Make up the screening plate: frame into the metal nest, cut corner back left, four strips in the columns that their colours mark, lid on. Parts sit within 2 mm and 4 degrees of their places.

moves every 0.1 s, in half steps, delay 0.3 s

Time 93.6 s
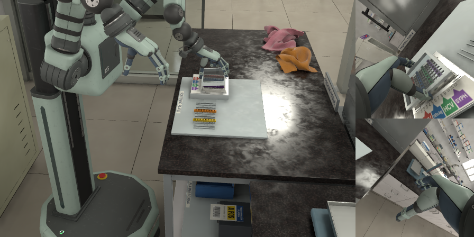C532 R482611476500600501595500469081t513490603i518589604m503590605r489590602e433571538 L532680612512599496401512507081t513507604i520411604m505412606r492466552e496592664

L496512500500500496500
L496514500
L497512501
L503508499
L503504497501500503500
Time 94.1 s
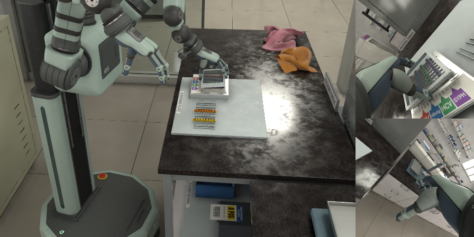C532 R482611476500600501595500469081t513490603i518589604m503590605r489590602e433571538 L531682612514599496401514507081t513507604i520411604m505412606r492466552e497593662

L503502497502500505500
L503502499505500510500
L503504499504500512500
L500504500504502512500
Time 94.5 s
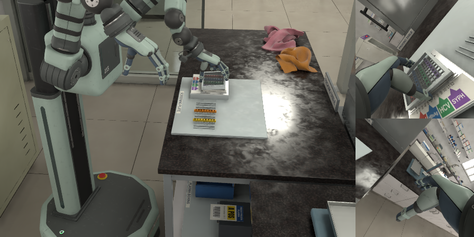C532 R482611476500600501595500469081t513490603i518589604m503590605r489590602e433571538 L532683611512599497401512507081t513507604i520411604m505412606r492466552e498594662

L499502502
L499502502501500503500
L499502502
hold
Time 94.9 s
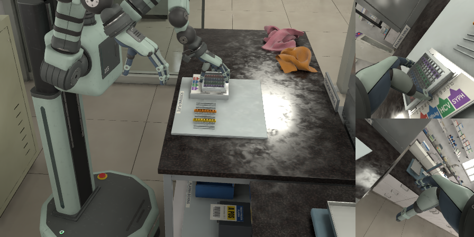C532 R482611476500600501595500469081t513490603i518589604m503590605r489590602e433571538 L532684611504600500400504509081t513507604i520411604m505412606r492466552e499595663

hold
Lt501496501i500503501m500501500
Lt500499500i500501500m500501500
Lt500501500i500499500m500500501
Lm500501500
Lt500501500i500499500m500501500
Li500499500
Lt500502499i500498499
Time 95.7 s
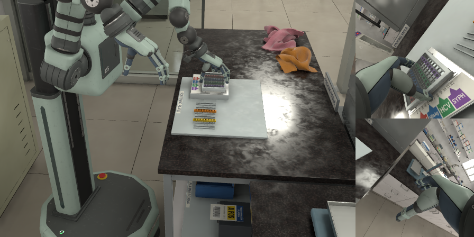C532 R482611476500600501595500469081t513490603i518589604m503590605r489590602e433571538 L532685611504600500400504508081t513509604i520410604m505411606r492466552e499595663

hold
hold
hold
hold
Li500497499
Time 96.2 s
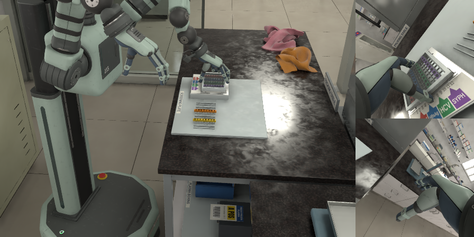C532 R482611476500600501595500469081t513490603i518589604m503590605r489590602e433571538 L532685611504600500400504508081t513511603i520410604m505412606r492466552e499595663

Lt500499501
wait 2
Li500501500
Li500501500
hold
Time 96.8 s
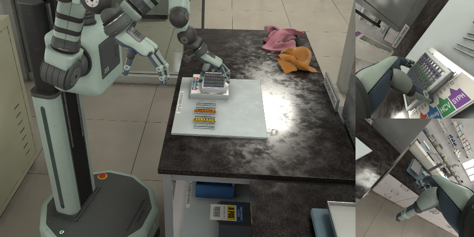C532 R482611476500600501595500469081t513490603i518589604m503590605r489590602e433571538 L532685611504600500400504508081t513511603i520407603m505412606r492466552e499595663

hold
hold
L497492501m500499500
L497476501e492496514
L497454501
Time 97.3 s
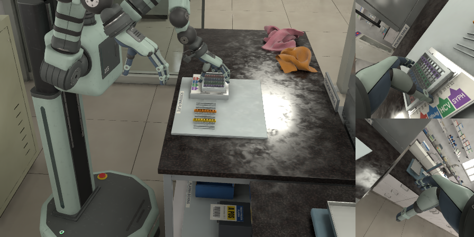C532 R482611476500600501595500469081t513490603i518589604m503590605r489590602e433571538 L532685611504600500400504508081t513511603i520408603m505412606r492466552e499595663

L497428503t500501500r500500501
L490410505i500501501r500500502
L478404507i500502501
L470406510t500499500r500500502
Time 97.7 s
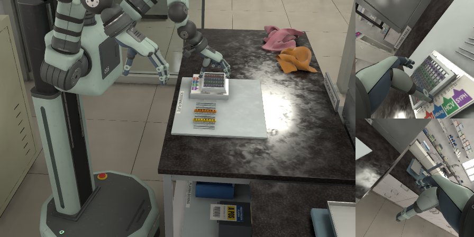C532 R482611476500600501595500469081t513490603i518589604m503590605r489590602e433571538 L532676611504600500400504508081t513511603i520408603m505411606r492466552e494591667

L463412512i500502501
L463424512e457482528
L471444508
L483466506
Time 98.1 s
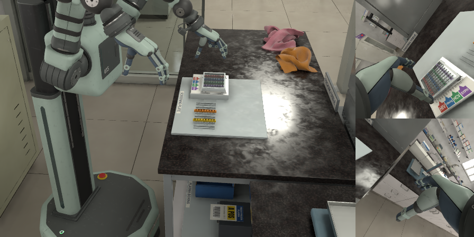C532 R482611476500600501595500469081t513490603i518589604m503590605r489590602e433571538 L527656613504600500400504508081t513511603i520410604m505411606r492466555e482584673

L492484503
hold
L500500500498500499500
hold
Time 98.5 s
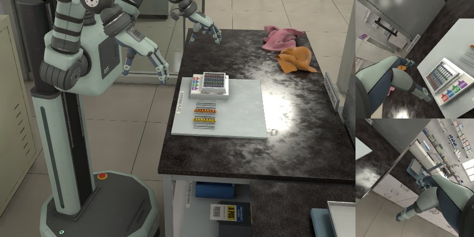C532 R482611476500600501595500469081t513490603i518589604m503590605r489590602e433571538 L523647615504600501400504508081t513510603i520411604m505411606r492466555e477582676

hold
hold
hold
hold
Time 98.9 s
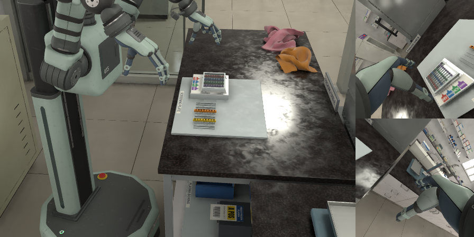C532 R482611476500600501595500469081t513490603i518589604m503590605r489590602e433571538 L523647615504600500400504508081t513510603i520411604m505411606r492466555e477582677

L496500499
hold
L497498501
hold
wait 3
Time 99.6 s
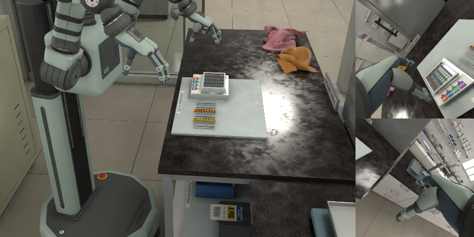C532 R482611476500600501595500469081t513490603i518589604m503590605r489590602e433571538 L523647614504600500400504508081t513510603i520411604m505411606r492466555e477582676

hold
hold
hold
hold
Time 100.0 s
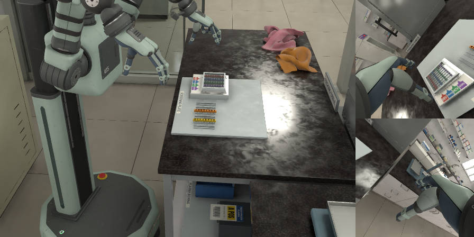C532 R482611476500600501595500469081t513490603i518589604m503590605r489590602e433571538 L523647614504600500400504508081t513510603i520411604m505411606r492466555e477582676

hold
hold
hold
hold
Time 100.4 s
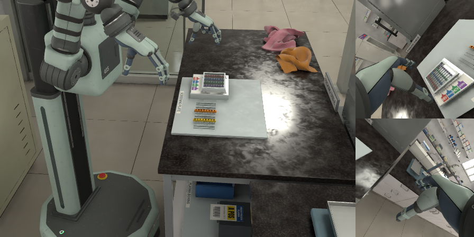C532 R482611476500600501595500469081t513490603i518589604m503590605r489590602e433571538 L523647614504600500400504508081t513510603i520411604m505411606r492466555e477582676

done
